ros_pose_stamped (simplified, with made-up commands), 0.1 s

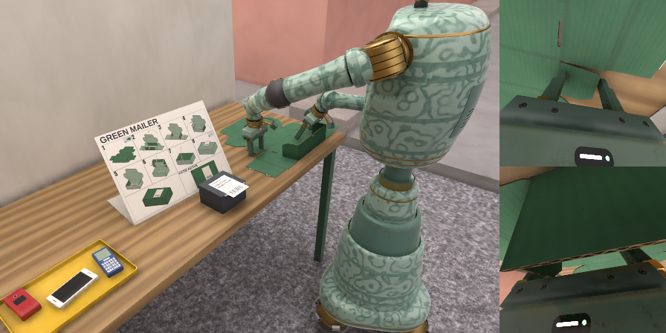R 462 -99 18, 49 1 -87, -3 100 0, 110. L 535 164 17, 1 -7 -100, -1 100 -7, 60. Base. Camera -296 1218 764, 54 -66 -53, -78 -63 -2
right_pose: {position: {x: 0.4617, y: -0.0988, z: 0.0179}, orientation: {x: -0.013, y: 0.967, z: 0.003, w: 0.253}}
right_gripper: {position: 0.1095}
left_pose: {position: {x: 0.5349, y: 0.1644, z: 0.0165}, orientation: {x: -0.008, y: 0.999, z: -0.035, w: 0.006}}
left_gripper: {position: 0.0604}
base: {forward: 0.0000, left: 0.0000, turn_left: 0.000}

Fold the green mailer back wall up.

right_pose: {position: {x: 0.4635, y: -0.0996, z: 0.0057}, orientation: {x: -0.012, y: 0.967, z: 0.002, w: 0.254}}
right_gripper: {position: 0.1098}
left_pose: {position: {x: 0.5372, y: 0.1538, z: 0.0204}, orientation: {x: -0.008, y: 0.999, z: -0.034, w: 0.006}}
base: {forward: 0.0000, left: 0.0001, turn_left: 0.001}
